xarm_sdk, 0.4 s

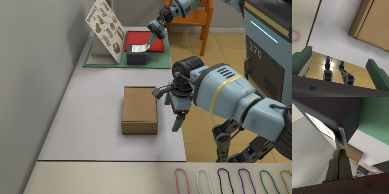R 477 -449 115, 60 65 -46, -70 14 -70, 0. L 514 153 159, 12 -10 -99, -1 -99 10, 108. Base. Camera 700 664 733, -13 -73 -67, -98 17 1
right.set_servo_cartesian([477.3, -449.3, 115.4, -123.5, 32.5, -62.0])
right.set_gripper_position(2)
left.set_servo_cartesian([513.6, 152.7, 159.4, 174.0, -7.1, 0.4])
left.set_gripper_position(835)
base.move(0.0, 0.0, 0.0)

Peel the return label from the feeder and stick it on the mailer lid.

right.set_servo_cartesian([494.1, -452.4, 154.7, -123.4, 32.5, -62.1])
right.set_gripper_position(0)
left.set_servo_cartesian([513.6, 152.8, 159.5, 174.0, -7.2, 0.4])
base.move(-0.1, 0.0, 0.0)
